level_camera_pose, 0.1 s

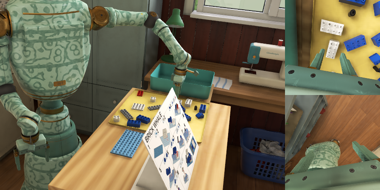R -413 866 1076, 0 100 0, -84 0 -55, 110. L 247 714 1553, 0 100 0, -31 0 -95, 45. Base. Camera 1579, 3 43 90, 100 -7 0
R397716519500600500416500445110 L562679638500600500469500405045 B500500500

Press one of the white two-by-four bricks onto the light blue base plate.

R397717519 L561683639500600500466500406045
